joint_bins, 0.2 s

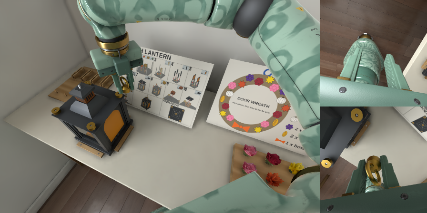R joints 110 18 -91 94 137 -112 -75, 470 -37 296, 1 0 -100, 13 -99 0, 24. L joints 74 94 -73 140 118 -101 -52, 299 370 198, 0 -1 -100, 77 -63 0, 40. Torso joints 312. Base. Head -20 51. Camera 148 -26 582, 59 -22 -78, -35 -94 0

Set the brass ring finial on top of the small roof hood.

124 108 135 100 130 117 98 28 128 128 128 128 128 128 127 93 128 128 128 128 128 128
